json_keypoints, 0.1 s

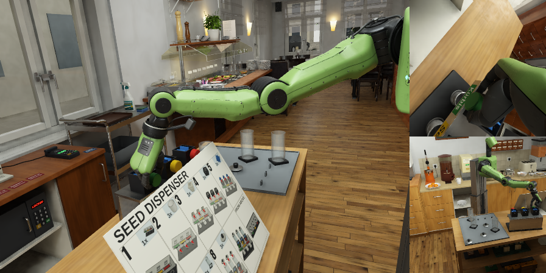R 716 -277 175, -11 -52 -85, 72 55 -43, 20, tips 15 22 124, 15 69 125, 7 45 63, -10 43 56. Base. Camera 787 466 519, -28 -91 -30, -95 32 -8
{"arm": {"points": [729.3, -214.6, 276.3, 701.9, -287.9, 183.2, 730.8, -266.1, 166.1], "thumb": [14.9, 22.0, 124.2], "index": [15.0, 68.7, 125.4], "middle": [6.7, 45.4, 62.9], "ring": [-10.4, 43.4, 55.5]}, "base": [0.0, 0.0, 0.000]}

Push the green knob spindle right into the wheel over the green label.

{"arm": {"points": [729.2, -214.4, 276.4, 707.3, -283.6, 180.0, 725.4, -269.9, 169.4], "thumb": [15.4, 30.9, 122.6], "index": [16.3, 59.8, 123.4], "middle": [6.8, 45.4, 62.9], "ring": [-10.4, 43.5, 55.6]}}
